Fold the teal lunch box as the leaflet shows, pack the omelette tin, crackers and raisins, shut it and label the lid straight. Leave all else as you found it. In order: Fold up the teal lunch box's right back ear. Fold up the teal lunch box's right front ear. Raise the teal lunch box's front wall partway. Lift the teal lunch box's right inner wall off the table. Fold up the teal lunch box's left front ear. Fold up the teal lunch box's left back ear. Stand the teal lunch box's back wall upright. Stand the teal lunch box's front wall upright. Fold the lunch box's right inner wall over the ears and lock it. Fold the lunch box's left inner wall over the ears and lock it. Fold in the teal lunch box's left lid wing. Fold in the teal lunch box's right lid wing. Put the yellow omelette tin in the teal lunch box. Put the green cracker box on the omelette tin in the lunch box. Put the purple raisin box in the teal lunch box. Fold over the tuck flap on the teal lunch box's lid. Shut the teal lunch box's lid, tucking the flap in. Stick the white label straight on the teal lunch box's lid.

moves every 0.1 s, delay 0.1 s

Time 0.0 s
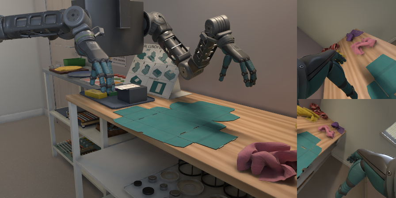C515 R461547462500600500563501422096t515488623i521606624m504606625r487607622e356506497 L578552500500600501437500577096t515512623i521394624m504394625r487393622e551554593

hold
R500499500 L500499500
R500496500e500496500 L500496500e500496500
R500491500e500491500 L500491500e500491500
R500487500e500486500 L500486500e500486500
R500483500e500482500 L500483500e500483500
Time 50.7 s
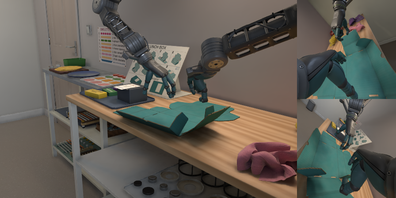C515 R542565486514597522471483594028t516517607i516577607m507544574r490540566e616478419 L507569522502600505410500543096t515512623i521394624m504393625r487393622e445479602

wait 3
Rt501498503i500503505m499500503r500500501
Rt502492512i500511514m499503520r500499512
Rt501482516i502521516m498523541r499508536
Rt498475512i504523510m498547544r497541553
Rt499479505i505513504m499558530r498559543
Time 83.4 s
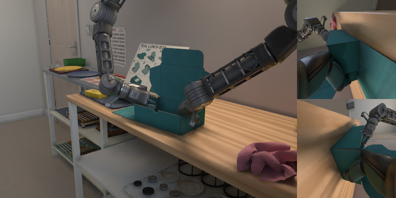C515 R542590496555567551429505570004t514541622i520560623m505560624r488560621e599497432 L503588538564549559432500573000t518463606i519449607m506455563r490457556e446490581

R499509498507498492500m500494497r500499500
hold
hold
R500507500504497496500r501500500 L500503502502499499500
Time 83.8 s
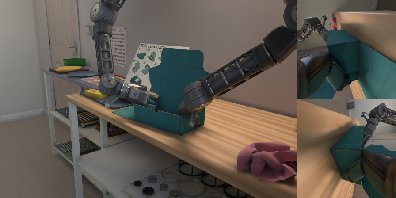C515 R542590496555566551429505570004t514541622i520559623m505560624r487560621e598497432 L503588537564548559432500573000t518463606i519449607m506455563r490457556e446490581

R501505501500496499500t505527487i500492497m500495498 L500501502499497502500
R502503503498496501500t504523489i500493498m500496499 L501498502497496503500
R503501504498497503500t505521491i500494498m500497499 L501497501496496504500
R504501502499498502500t504519492i500494498 L503497499
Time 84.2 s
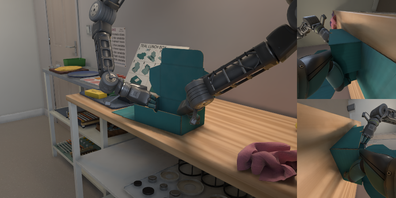C515 R542591496552571548428506569004t513541622i520560623m504560624r488561621e601496432 L503588538560554559430500571000t518463606i519449607m506455563r490457556e445489583

R506501499t504517493i500494498r500499499 L505499495
R509502494t503515494r500497499 L508500491
R511502490t503514494 L510500489
R510502490t502513494r500498499 L510500489
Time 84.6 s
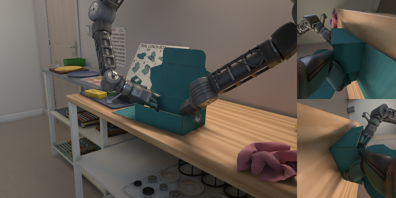C515 R544590495549572548426505567005t514542622i520562624m504562624r488562621e604494431 L505587536558556560428500570000t518463606i519449607m506455563r490457556e445489582

R509502491t502515494i500492497m500494498r500498499 L509500490
R507501493 L507501492
R506501495 L505501495
Ri500493498r500499500 L502501497
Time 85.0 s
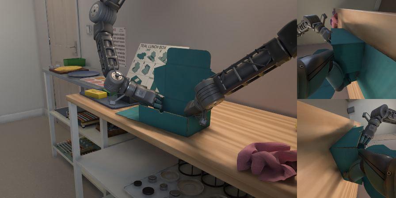C515 R548590491549572548426505567005t514542622i520562624m504561624r488561621e606492429 L509587532558556560428500570000t518463606i519449607m506455563r490457556e446491579

R501502500
hold
hold
R501501502498500502500t501507497i500496499m500497499
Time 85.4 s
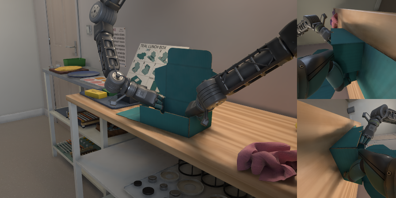C515 R548590491549572548426505567005t514542622i521562624m504561624r488562621e606492429 L509587532558556560428500570000t518463606i519449607m506455563r490457556e447491579

R501500504497500503500t501500500i500500499m500499500r500500499e507500503
R501500505497499503500t500498500i500502500m500502500r500502500
R501498505497500504500t500500499i500501500m500501500r500502500 Lt501491495i502508495
R498488502496504507500t500499500i500503501m500503500r500503501 Lt500497499i500503499
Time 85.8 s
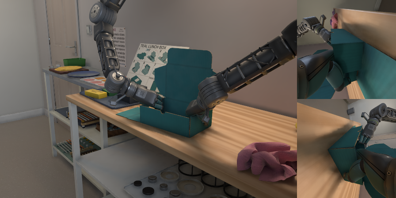C515 R549590492546576546425505566009t514539623i521563624m504562624r488562621e608492429 L509587532558556560428500570000t518463606i519449607m506455563r490457556e446491579

R496478498495509509500t500496500i500505500m500505500r500505500 Lt500501500i500499500
R492472495494511511500t500477501i500518501m500517501r500515500 Lt500503500i500497500
R492470495494512511500t501463500i500527501m500526501r500521501 L500499500t500505500i500495500
R491470498494512511500t501471501i500520501m500519501 L499492502499499502500t499517499i498480499m500501505r500502504
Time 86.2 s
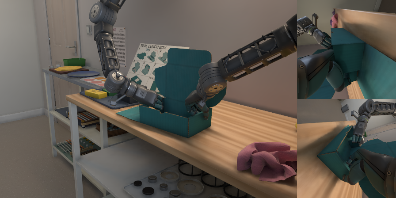C515 R546582490540585534434501575033t514526624i521575625m504574625r488573621e611488426 L509587532558556560428500570000t518465606i519447608m506455563r490457556e446491579

R488472501494512511500t501486500i500509500m500511500r500513500 L498484503497497503500t498519503i497476500m500500506r500501505
R482478508495511511500 L496476505496497504500t498512501m500500506r500501505
R479486514495511511500 L494473507496497503500t499505500i499492500m500500506r500501505
R478496519495512511500e488515511 L484481513492496502500m500501505r500501505
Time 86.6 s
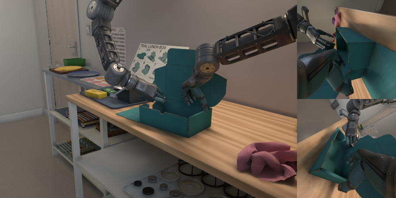C515 R540571491531593521447499585070t515504624i521589625m504589625r488589622e611484422 L508580533553561559426500567028t516483608i516424608m506456569r490458561e443487582

R479505519494512511500 L472493516487495501500r500501504
R486516516494511511500 L466502519485495500500m500500502
R491524510495511511500 L467507516484495500500
R497529505496508508500 L471517506484495501500
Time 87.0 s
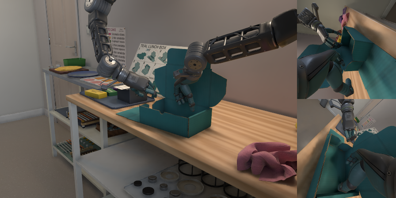C515 R532575497518598508462500593070t515505624i521589625m504589625r488590622e605491426 L496577539549571550422510561029t516483607i516423608m506457574r490459566e439480591

R499531502498505505500 L477526496484495501500
R501529500499502502500 L492526484484495500500
R501526499 L505521478484495501500
R500520500 L513513477484495501500
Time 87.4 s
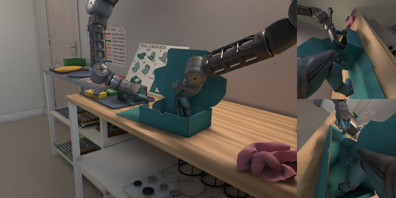C515 R532587498513599504469500595070t515505624i521589625m504589625r488590622e601494429 L490587535546581536418524552029t516483607i516423608m506456574r490459566e441482590

R500515500 L513507483486495502500
R500512500e499504506 L505502498491496503500
R500512500 L494499514496497505500
R500512500 L485498528499497505500
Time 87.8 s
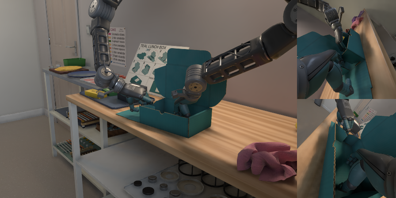C515 R531593498512599504468500595069t515505624i520588625m504589625r488590622e599496432 L493590531541588524414529542029t516483607i516423608m506456574r490459566e444486588

R502516499i502502500 L480498535499497505500
R503516498 L479499538499498505500
Ri503505501 L479500538500498506500
R504516497t503504501i503506501 L481505533500497506500
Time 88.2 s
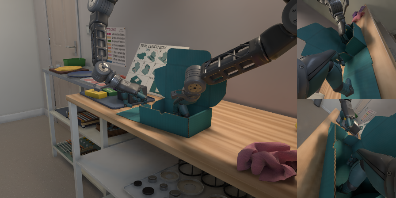C515 R530593499512599505469499595071t513502624i518585624m504589625r488590622e598497432 L485589545533591524410523538029t516483607i516423608m506456574r490459566e441479596

Ri504507501 L484510527500497506500
Rt504505501i504508501 L491514517499497505500
Ri504509501 L497515507500497505500
Rt505506501i505510501 L500513501
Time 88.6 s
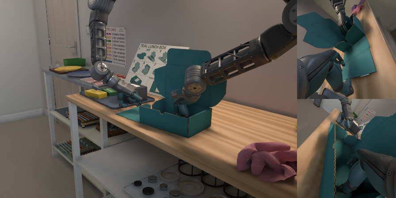C515 R530593499511599505469499595070t513502624i518585625m504589625r488590622e599497432 L479594554525594525407516534029t516483607i516423608m506456574r490459566e441476600

Rt505506501i505510500 L499509500500500502500
Ri506510500
Rt505506501i506511500
Rt506506501i507511500
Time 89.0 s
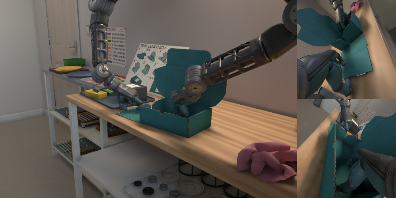C515 R531593498511599505469499595070t513503624i519586625m504589625r488590622e599497432 L479597553522594525407513533028t516483607i516423608m506456574r490459566e442478599

Ri507512500
Ri508512499 L500501501
Ri508512499 L504501497
Ri508512499 L507501493500500498500
Rt505506501i508513499 L506494493498500494500
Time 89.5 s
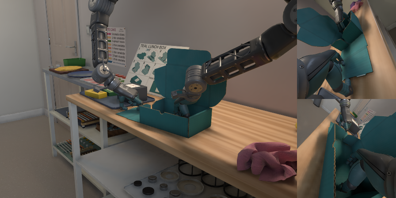C515 R531593498512599505469499595069t515504624i520587625m504589625r488590622e599497432 L480597552522594525407513533029t515483607i516423608m506456574r490459566e442478599

Rt505506501i508513499 L502486497496500489500t503500500
Ri508513499 L502478497494500484500t503498499
Rt506507501i507512499 L502473495493500481500t503497498
L504468492492499481500t503497498
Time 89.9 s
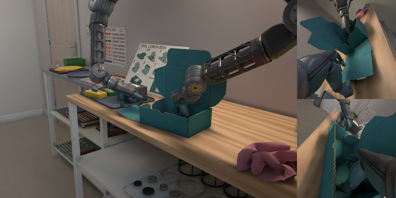C515 R531593499511599505469499595072t514503624i523591625m504589625r488590622e599497432 L481591552537591520410529533031t515485608i516423608m506456574r490459566e442478599

Rt503506500i499500500m500499500 L507464490493499481500t503497498
Rt502511501i497492501m500497500 L512462486494500484500
Rt503518500i496486501m500495500 L517462483495500488500t504499499
Rt505522500i498485501m500495500 L522465479
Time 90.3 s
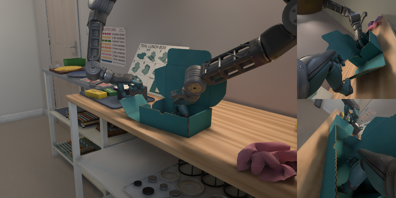C515 R530593499511599505468499595074t510502624i522594625m504588625r488590622e599497432 L485576547557581512420552529027t516482606i516423608m506456574r490459566e441476600

Rt505520500 L525468476499500497500
Rt506518500i500487500m500499499 L529473473t501501500
Rt506513501i500488501m500502500 L531478472
Rt505508501i500491501m500503500 L533484470t499501500
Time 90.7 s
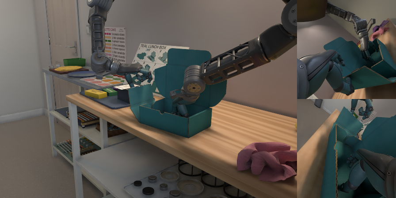C515 R529593499511599505468499595066t510506624i521592625m504584625r488590622e598497432 L496564537560579511421555528027t518482606i516423608m506456574r490459566e440473602

Rt505505501i500494501 L530490474t499501500
Rt505502500i501496500m500502500 L512498492
Rt505501500m500502500 L491506513t499501500
Rt505500500 L475513526t499501500
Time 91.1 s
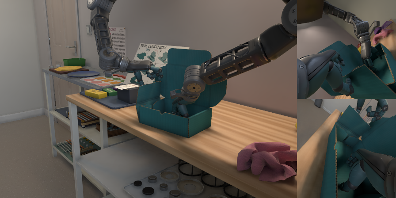C515 R529593499511599505468499595066t511508624i521591625m504587625r488590622e598497433 L504561531560579511422555528028t517483606i517423608m506456574r490459566e440477599

Rt504500501i500497501 L471516529500500500500
Rt504500501m500501500 L469516530501500502500t499501500
Ri500498501 L468512530503500504500
Rt504499501 L468504528504500506500
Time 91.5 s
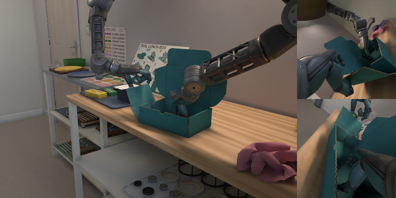C515 R529593499511599505468499595067t511507624i521590625m504588625r488590622e598497433 L491567542559580512421554529029t516484607i517423608m506456574r490459566e440473602

L469497524504501506500t500499500
L476488515504501507500
L483484507504501506500
L492488502503500504500
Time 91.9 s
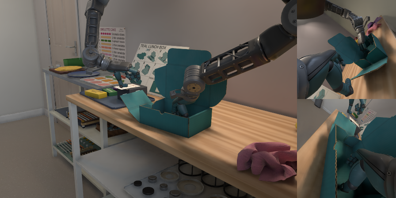C515 R529593499511599505468499595068t511507624i521590625m504589625r488590622e598497433 L480565550551584516417544533028t516483607i517423608m506456574r490459566e438465607

L497495501
L501499500500500500500
hold
hold
Lt501502504i499497506m500500505r500501501
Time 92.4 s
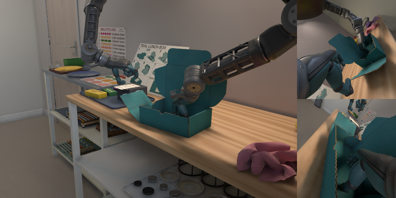C515 R529593499511599505468499595068t510507624i520590625m504589625r488590622e598497433 L478563551549585517416542533028t516483607i517423608m506456574r490459566e437461609

Lt502509512i500488514m499499520r500502514
Lt501519516i502478516m498472544r499493538
Lt497525511i504476509m498446544r497456553
Lt499519505i505486503m499447528r498439541
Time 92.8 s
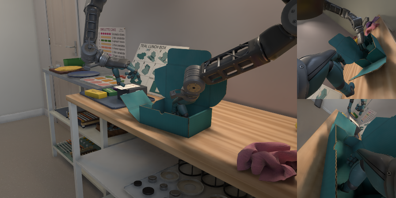C515 R529593499511599505468499595068t510507624i520590625m504589625r488590622e598497433 L478563551549585517416542533057t517496621i517404624m505445609r489459593e437462609

Lt500511500i503495500m500463507r499448517
Lt500504500i502499500m500483500r500470500
Lr500486498
Lt499501500r500493499
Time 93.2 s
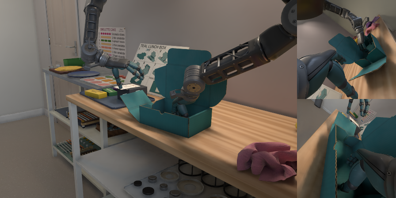C515 R529593499511599505468499595068t510507624i520590625m504589625r488590622e598497433 L478563551549585517416542533096t516512623i521395624m504396625r488398622e437462609

L500501500t499495501i500505501m500506500r500505499
L498503501t500489501i500512501m500512500r500512500
L495505502500500499500t500487501i500514501m500512500r500511500
L492507503t500488501i500512500m500512500r500512500
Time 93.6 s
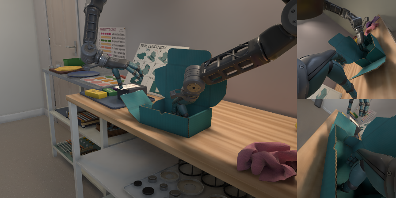C515 R529593499511599505468499595068t510507624i520590625m504589625r488590622e598497433 L477563551549585517416542533088t515506624i521404626m504403625r488403622e437462609

L491508503500500499500i500511500m500512500r500511500
L491509503500499499500i500511500m500512500r500511500
L492508503501499499500t500499498i500511500m500511500r500511500
L492508503501500499500t500494499i500505500m500505500r500505500
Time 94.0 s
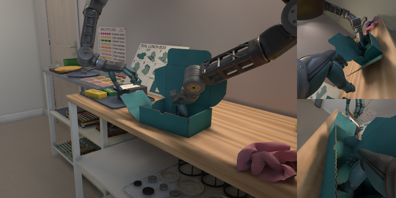C515 R529593499511599505468499595068t510507624i520590625m504589625r488590622e598497433 L474567552551584518416544533063t515496625i521418626m504417625r488416622e437464607

L491508504500500499500t500491500i500503500m500504500r500505500
L491509504500500499500t500489500
L492509503500499498500t500497500i500504500m500503500
L492509503t500498500i500501500m500501500
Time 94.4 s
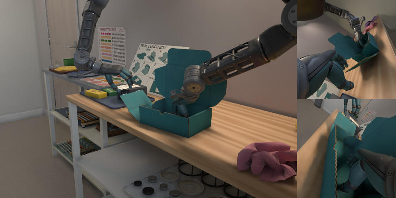C515 R529593499511599505468499595068t510507624i520590625m504589625r488590622e598497433 L470570554552583518417545533048t515486625i521423626m504423625r488422622e437467605

L491508504t500495499i500503499m500502499
L491508504500500499500t500497500i500499500m500499500
L493510502m500499500
L500520497
